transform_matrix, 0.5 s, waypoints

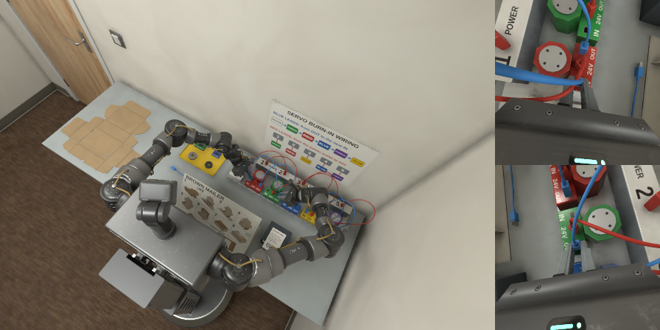R 569 -247 62, 0 59 -81, 100 -1 0, 14. L 570 -47 64, 0 -57 -82, -100 1 0, 14. Base. Camera -38 -296 1404, 44 20 -88, 51 -86 6
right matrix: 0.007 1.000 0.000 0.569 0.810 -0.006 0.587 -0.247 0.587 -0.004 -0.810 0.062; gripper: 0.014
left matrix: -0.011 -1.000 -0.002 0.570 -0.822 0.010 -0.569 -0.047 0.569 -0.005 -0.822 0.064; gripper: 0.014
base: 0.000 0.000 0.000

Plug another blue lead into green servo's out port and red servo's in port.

right matrix: 0.005 1.000 0.006 0.569 0.810 -0.007 0.587 -0.247 0.587 0.002 -0.810 0.062; gripper: 0.029
left matrix: -0.001 -1.000 0.002 0.569 -0.818 0.000 -0.576 -0.046 0.576 -0.003 -0.818 0.066; gripper: 0.029
base: 0.000 0.000 0.001
